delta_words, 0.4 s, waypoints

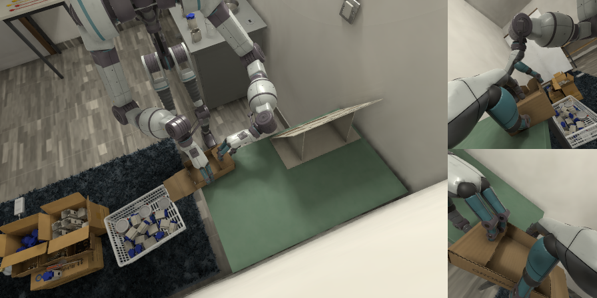R -187 1006 421, 0 100 0, 47 -1 -88, 119, tips 15 -17 148, 29 138 148, 7 136 151. L -77 1004 483, -47 83 -30, 70 56 44, 43, tips 21 -28 152, 30 -91 154, 6 -92 154. Base. Camera 1820, -8 89 45, 100 9 0

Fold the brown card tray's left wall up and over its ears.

R up 1 tipaway 0t501498499i500502499m500502498 L down 11 tipaway 5 tipright 9 close 6t500498500i500505499m500502500 B500500500
